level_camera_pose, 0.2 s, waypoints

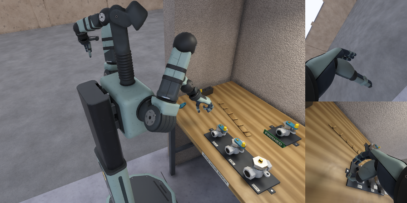R 235 695 862, 2 100 -1, 100 -2 7, 36, tips 12 15 104, 20 63 105, 5 64 105, -8 34 56. L -458 492 1291, -1 100 2, 25 2 -97, 81, tips 13 10 103, 18 -89 104, 3 -89 105, -11 -90 102. Base. Camera 810, -4 58 81, 100 7 0
R559674465502600499600498507036t500500500i500500500m500500500r500500500 L386623573499600502525502403081t500500500i500500500m500500500r500500500 B500500500

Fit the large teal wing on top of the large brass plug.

R555676472502600499593498536036r500499499 L386623573499600502525503403081
